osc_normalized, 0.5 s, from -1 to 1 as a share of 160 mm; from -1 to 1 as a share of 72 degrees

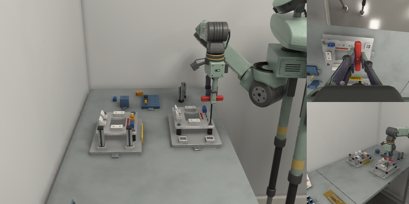R 454 155 165, 0 0 -100, -22 98 0, 14. Base. Camera 527 1350 669, 11 -91 -40, -99 -12 -1

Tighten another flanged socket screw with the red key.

[0.000, 0.000, 0.000, 0.001, 0.000, -0.169, 1.00, 0.000, 0.000, 0.000]
